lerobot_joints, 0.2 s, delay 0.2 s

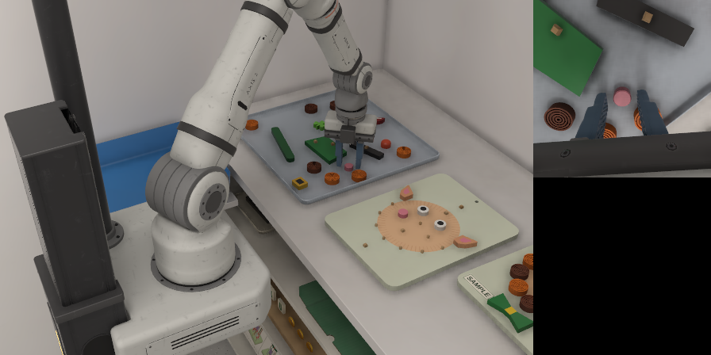R joints -25 39 108 0 33 -23, 527 214 866, 0 0 -100, 74 -67 0, 33. Torso joints 521. Base. Camera -240 -937 1808, 35 73 -58, 89 -45 -3
{"j1.pos": -24.7, "j2.pos": 38.7, "j3.pos": 108.4, "j4.pos": -0.3, "j5.pos": 32.8, "j6.pos": -23.2, "grip.pos": 30, "t1.pos": 521.1, "forward.pos": 0.0, "left.pos": 0.0, "turn_left.pos": 0.0}

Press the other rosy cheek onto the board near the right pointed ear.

{"j1.pos": -24.7, "j2.pos": 39.3, "j3.pos": 108.4, "j4.pos": -0.3, "j5.pos": 32.1, "j6.pos": -23.3, "grip.pos": 30, "t1.pos": 521.1, "forward.pos": -0.1, "left.pos": 0.0, "turn_left.pos": 0.0}
